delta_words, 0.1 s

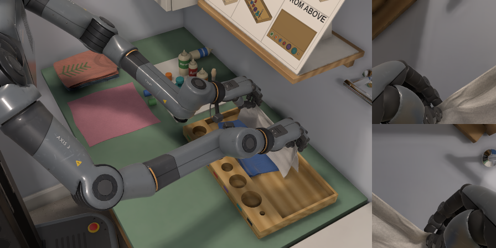R 282 838 804, 46 85 25, 75 -53 39, 0, tips 16 45 121, 24 57 124, 6 57 124, -13 51 121. L 192 839 964, 47 85 25, -75 53 -39, 0, tips 18 -48 120, 25 -61 125, 6 -57 125, -13 -52 121. Camera 991, -1 69 72, 100 1 0

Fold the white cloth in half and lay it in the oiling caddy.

R right 12 up 8 away 6 tipaway 1 tipright 2t506526486i498480490m500489495r500500500 L right 15 up 6 away 7 tipaway 1 tipright 2t503476486i498521491m500512494r500500500
